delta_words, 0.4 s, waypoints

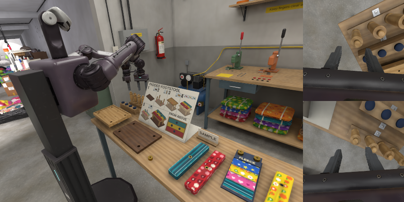R -113 405 1162, 0 100 0, -96 0 30, 50. L -251 432 1298, 0 100 0, 22 0 -98, 50. Base. Camera 589, -4 41 91, 99 10 0

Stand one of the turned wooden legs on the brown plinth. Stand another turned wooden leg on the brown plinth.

R left 16 down 27 away 7 cw 1 L right 0 tipaway 0 B500500500
